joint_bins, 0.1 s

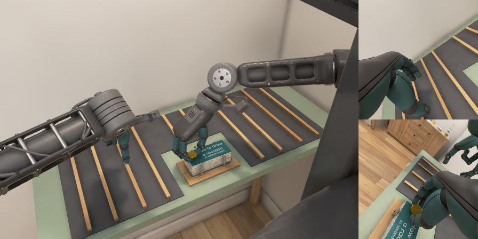R joints 86 26 -97 86 115 -54 -51, 508 22 892, 0 0 -100, -18 98 0, 19, tips 14 28 124, 24 62 125, 7 62 125, -10 43 56. L joints 88 56 -93 120 50 -76 77, 536 199 947, 2 0 -100, -99 -12 -2, 61, tips 15 -9 124, 24 -85 125, 6 -85 125, -10 -40 66. Torso joints 376. Base. Camera -22 193 1469, 75 -20 -63, -31 -95 -6

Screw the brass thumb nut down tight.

137 131 116 140 108 146 172 12 128 128 128 128 128 128 128 128 128 128 128 128 128 128 128 128 128 128 128 162 128 128 128 128 128 128 128 128 128 128 128 128 129 128 128 128
